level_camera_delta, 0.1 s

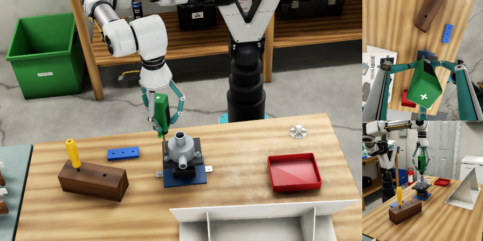R -133 962 1016, -1 100 -1, 28 1 96, 39, tips 0 -22 199, 24 16 199, -23 15 199. Camera 1198, -6 68 73, 100 8 0

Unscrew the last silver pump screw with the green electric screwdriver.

R499505500500500500485t500521494i445481473m555481472
